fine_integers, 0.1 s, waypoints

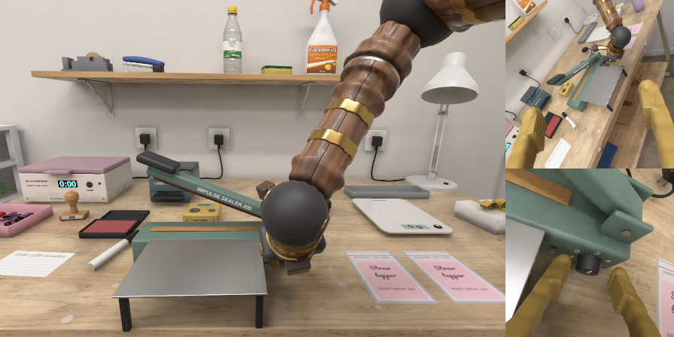R 397 -414 921, 42 -58 -69, -67 -71 19, 42. L 424 66 1219, 2 -94 -34, -94 10 -32, 100. Head -46 13. Camera 156 -67 1183, 67 -70 -24, -72 -70 1
39715,-41380,92146,23980,-8443,8874,4213,42422,6575,121879,12512,-17430,12354,10000,-7992,2323

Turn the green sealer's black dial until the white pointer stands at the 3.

36748,-40597,96130,23997,-8493,8970,4513,42436,6540,121876,12526,-17429,12367,10000,-8007,2323
